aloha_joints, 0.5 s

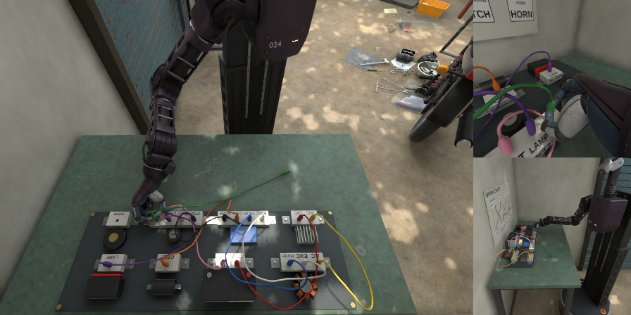R joints -17 38 20 106 9 -55 94, 425 -478 40, 63 11 -77, 21 -98 3, 2, tips 15 28 90, 15 48 92, 5 38 52, -8 36 47, -19 35 43. Torso joints 694. Base. Camera 688 -334 636, -54 17 -83, 31 95 0
[-0.293, 0.670, 0.353, 1.850, 0.156, -0.961, 1.646, 0.02, 0.015, 0.028, 0.090, 0.015, 0.048, 0.092, 0.005, 0.038, 0.052, -0.008, 0.036, 0.047, -0.019, 0.035, 0.043, 0.694, 0.000, 0.000, 0.000]

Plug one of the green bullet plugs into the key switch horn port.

[-0.287, 0.655, 0.340, 1.824, 0.143, -0.938, 1.644, 0.00, 0.018, 0.051, 0.075, 0.020, 0.026, 0.074, 0.005, 0.038, 0.053, -0.008, 0.036, 0.047, -0.019, 0.035, 0.043, 0.694, 0.000, 0.000, 0.000]
